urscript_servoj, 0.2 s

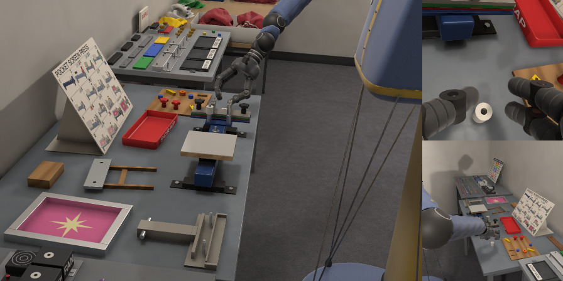R joints 68 75 -107 129 -12 -18 136, 595 -245 73, 48 54 -69, 87 -42 27, 29, tips 0 -26 176, 15 26 178, -15 25 178. Torso joints 782. Base. Camera 475 1714 801, 8 -90 -42, -99 -11 5
servoj([1.1869, 1.3158, -1.8703, 2.2476, -0.2133, -0.3113, 2.3804])
rq_move(206)
set_thumb([0.000, -0.026, 0.176])
set_index([0.015, 0.026, 0.178])
set_middle([-0.015, 0.025, 0.178])
set_torso([0.782])
set_base([0.000, 0.000, 0.0000])

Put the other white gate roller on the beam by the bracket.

servoj([1.3373, 1.2463, -1.8710, 2.1937, -0.5456, -0.1822, 2.4121])
rq_move(205)
set_thumb([0.000, -0.026, 0.177])
set_base([0.000, 0.000, -0.0002])
